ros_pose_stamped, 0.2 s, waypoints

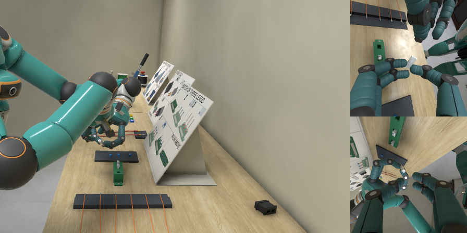R 404 -9 142, -6 71 -70, -87 -39 -31, 16, tips 0 -17 146, 12 16 147, -12 16 146. L 422 37 88, -39 -57 -72, -92 23 31, 2, tips 0 11 129, 12 -11 131, -12 -6 129. Base. Camera 421 -1020 435, 21 95 -22, 98 -19 9
right_pose: {position: {x: 0.4037, y: -0.0086, z: 0.1422}, orientation: {x: -0.803, y: 0.453, z: 0.219, w: 0.319}}
right_gripper: {position: 0.0159}
right_thumb: {thumb_x: 0.0000, thumb_y: -0.0173, thumb_z: 0.1456}
right_index: {index_x: 0.0115, index_y: 0.0158, index_z: 0.1468}
right_middle: {middle_x: -0.0115, middle_y: 0.0156, middle_z: 0.1462}
left_pose: {position: {x: 0.4224, y: 0.0373, z: 0.0880}, orientation: {x: 0.613, y: -0.697, z: 0.093, w: 0.360}}
left_gripper: {position: 0.0023}
left_thumb: {thumb_x: 0.0000, thumb_y: 0.0112, thumb_z: 0.1293}
left_index: {index_x: 0.0115, index_y: -0.0109, index_z: 0.1310}
left_middle: {middle_x: -0.0115, middle_y: -0.0055, middle_z: 0.1293}
base: {forward: 0.0000, left: 0.0000, turn_left: 0.000}

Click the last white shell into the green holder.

right_pose: {position: {x: 0.4037, y: -0.0085, z: 0.1422}, orientation: {x: -0.803, y: 0.453, z: 0.219, w: 0.320}}
right_gripper: {position: 0.0160}
right_thumb: {thumb_x: 0.0000, thumb_y: -0.0167, thumb_z: 0.1451}
right_index: {index_x: 0.0115, index_y: 0.0154, index_z: 0.1469}
right_middle: {middle_x: -0.0115, middle_y: 0.0159, middle_z: 0.1463}
left_pose: {position: {x: 0.4167, y: 0.0245, z: 0.0905}, orientation: {x: 0.590, y: -0.703, z: 0.107, w: 0.383}}
left_gripper: {position: 0.0000}
left_thumb: {thumb_x: 0.0000, thumb_y: 0.0082, thumb_z: 0.1283}
left_index: {index_x: 0.0115, index_y: -0.0059, index_z: 0.1290}
left_middle: {middle_x: -0.0115, middle_y: -0.0045, middle_z: 0.1293}
base: {forward: 0.0000, left: 0.0001, turn_left: 0.000}
